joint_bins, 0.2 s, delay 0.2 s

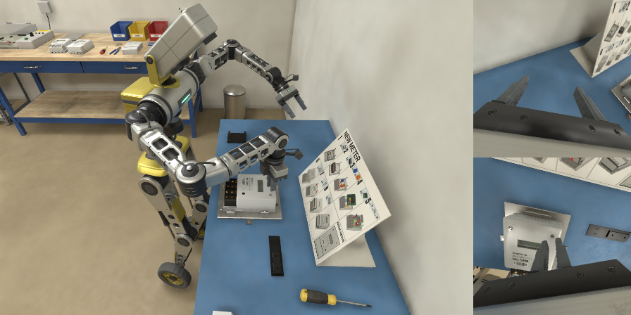R joints 81 35 -76 87 -98 98 11, 501 -170 1015, 0 0 -100, 63 -77 0, 15. L joints 115 75 -123 109 -98 30 14, 533 304 1062, 69 -32 -65, -42 -91 0, 90. Torso joints 468. Base. Camera 589 -891 1737, -22 74 -64, 96 29 0

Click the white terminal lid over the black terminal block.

128 128 128 128 128 128 127 35 128 128 128 128 128 128 128 209 128 128 128 128
